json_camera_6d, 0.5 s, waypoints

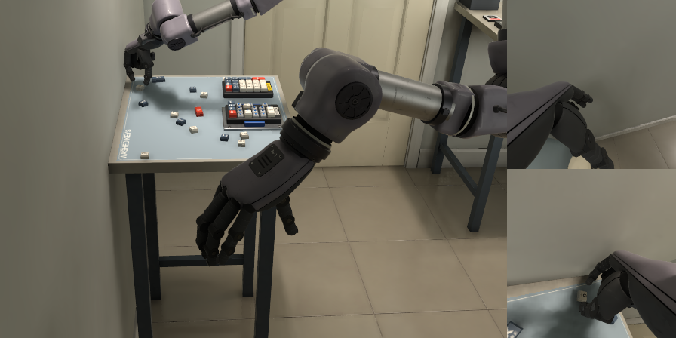R -309 -248 1704, -3 86 51, -78 -34 53, 18, tips 15 23 124, 23 70 126, 5 43 74, -11 40 66, -27 38 59. L -5 85 807, -4 86 51, 94 -15 32, 96, tips 15 12 123, 26 -105 124, 5 -106 125, -16 -106 122, -40 -102 103. Base. Camera 700, 4 -86 -51
{"right": {"position": [-0.309, -0.248, 1.704], "rotation": [-0.630, 0.380, -0.677, -0.776, -0.340, 0.531], "gripper": 0.018, "thumb": [0.015, 0.023, 0.124], "index": [0.023, 0.070, 0.126], "middle": [0.005, 0.043, 0.074], "ring": [-0.011, 0.040, 0.066], "little": [-0.027, 0.038, 0.059]}, "left": {"position": [-0.005, 0.085, 0.807], "rotation": [-0.348, -0.489, 0.800, 0.937, -0.149, 0.316], "gripper": 0.096, "thumb": [0.015, 0.012, 0.123], "index": [0.026, -0.105, 0.124], "middle": [0.005, -0.106, 0.125], "ring": [-0.016, -0.106, 0.122], "little": [-0.040, -0.102, 0.103]}, "base": [0.000, 0.000, 0.000]}

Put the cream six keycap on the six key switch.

{"right": {"position": [-0.309, -0.247, 1.706], "rotation": [-0.629, 0.380, -0.678, -0.777, -0.344, 0.527], "gripper": 0.019, "thumb": [0.015, 0.022, 0.125], "index": [0.023, 0.070, 0.126], "middle": [0.005, 0.044, 0.073], "ring": [-0.012, 0.040, 0.066], "little": [-0.027, 0.038, 0.059]}, "left": {"position": [-0.005, 0.086, 0.807], "rotation": [-0.348, -0.489, 0.800, 0.937, -0.150, 0.316], "gripper": 0.096, "thumb": [0.015, 0.012, 0.123], "index": [0.026, -0.105, 0.124], "middle": [0.005, -0.106, 0.125], "ring": [-0.016, -0.106, 0.122], "little": [-0.040, -0.102, 0.103]}, "base": [0.000, 0.000, 0.000]}
